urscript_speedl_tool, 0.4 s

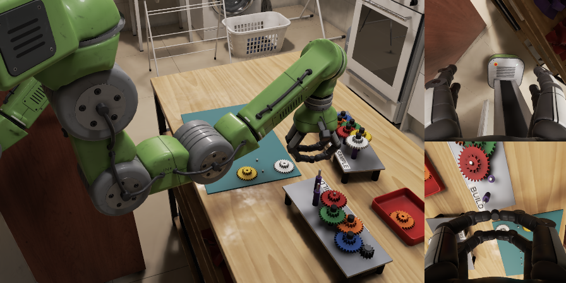R 211 619 739, 0 100 1, -100 0 -6, 9, tips 18 -12 130, 18 13 130, -18 6 130, -18 -6 130. L -365 656 902, 0 100 0, 90 0 -44, 126, tips 18 74 147, 18 -74 147, -18 -74 147, -18 74 147. Base. Camera 762, -2 61 79, 100 4 0

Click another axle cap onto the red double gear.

speedl(in_tool([0.143, -0.092, 0.037, 0.00, -0.01, 0.43]), a=5) # right
rq_move(255) # right
set_thumb([0.000, 0.000, 0.000]) # right
set_index([0.000, 0.000, 0.000]) # right
set_middle([0.000, 0.000, 0.000]) # right
set_ring([0.000, 0.000, 0.000]) # right
speedl(in_tool([0.000, 0.001, 0.000, 0.00, 0.00, 0.00]), a=5) # left
rq_move(0) # left
set_thumb([0.000, 0.000, 0.000]) # left
set_index([0.000, 0.000, 0.000]) # left
set_middle([0.000, 0.000, 0.000]) # left
set_ring([0.000, 0.000, 0.000]) # left
set_base([0.000, 0.000, 0.000])
